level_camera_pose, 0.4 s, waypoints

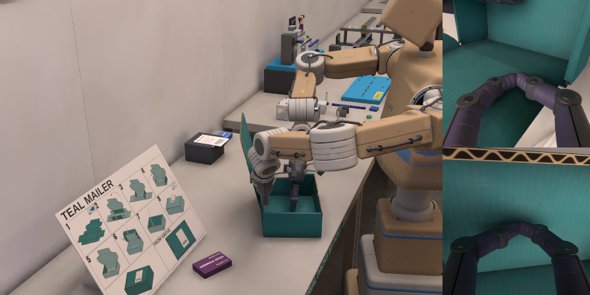R 196 847 1457, -12 98 -17, -5 -17 -98, 0, tips 0 -3 142, 0 6 144. L 98 745 1359, 4 77 64, 5 64 -77, 0, tips 0 6 145, 0 -4 144. Base. Camera 1662, -1 40 92, 100 3 0
R549712614488598483495483402000t500500500i500500500 L524686590504577564505564423000t500500500i500500500 B500500500

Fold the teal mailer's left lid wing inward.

R550714614489598483495482402000t500517491i500467480 L540686592502577564505564423000t500476486i500531479
